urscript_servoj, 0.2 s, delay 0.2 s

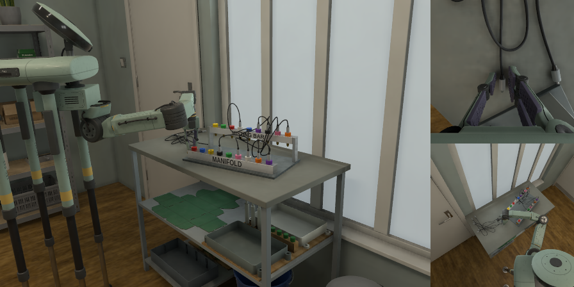R joints 25 98 -84 112 -80 92 -17, 610 239 818, 0 0 -100, 96 26 0, 24. Torso joints 572. Base. Camera 677 -1476 1313, 3 96 -27, 100 -4 -4
servoj([0.4359, 1.7149, -1.4728, 1.9619, -1.3971, 1.6105, -0.3007])
rq_move(204)
set_torso([0.572])
set_base([0.000, 0.000, 0.0000])

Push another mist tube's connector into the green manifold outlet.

servoj([0.4367, 1.7136, -1.4745, 1.9634, -1.3998, 1.6081, -0.3002])
rq_move(255)
set_base([0.000, 0.000, 0.0001])
